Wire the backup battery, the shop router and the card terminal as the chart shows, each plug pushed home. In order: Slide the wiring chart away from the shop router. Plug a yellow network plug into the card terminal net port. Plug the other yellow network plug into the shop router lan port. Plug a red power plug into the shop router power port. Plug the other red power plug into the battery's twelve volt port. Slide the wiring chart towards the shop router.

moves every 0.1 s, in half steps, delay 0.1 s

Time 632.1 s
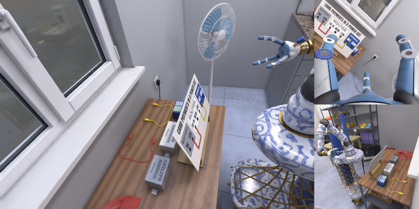C541 R605605433400507502501488599142t500418647i571541647m429541647e653531394

hold
B504501495
B513503482
B521505470
B523505469
B516503479
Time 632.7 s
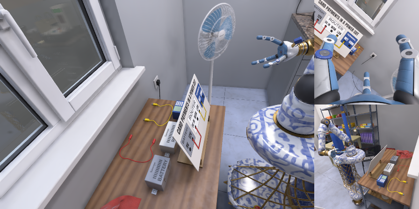C541 R603605436401507509508488599142t500418647i571541647m429541647e648531393

hold
hold
hold
hold
hold
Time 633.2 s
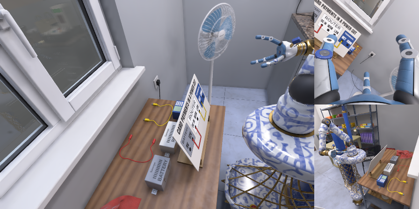C541 R602605436401507510509488599142t500418647i571541647m429541647e646531393

hold
hold
hold
R497506511t500505500i495497500m505497500
R492512520t500511500i491495500m509495500
R493510517t500511500i490494500m510494500
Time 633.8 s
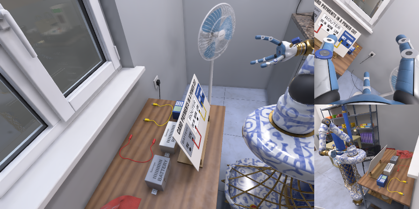C541 R602606438401507510509488599140t500422647i567539647m433539647e647532395

Rt500509499i491495499m509495499
Rt500507500i491495500m509495500
Rt500505500i490494500m510494500
Rt500506500i490494500m510494500
R498500501t500507500i490494500m510494500
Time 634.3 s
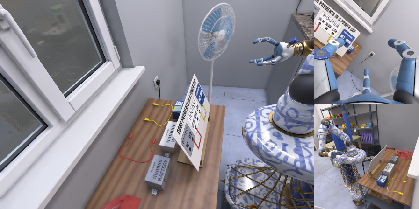C541 R601607439401507510509488599110t500435647i553531647m447531647e647533396

R489504510499500498500t500508500i490494500m510494500
R476510524498500496500t500508500i490494500m510494500
R461518538497500495500t500508500i490494500m510494500e503510519
R445522551495500496500t500508500i489494500m511494500e504516525
R426524561495502494500t500509500i489494500m511494500e499518532
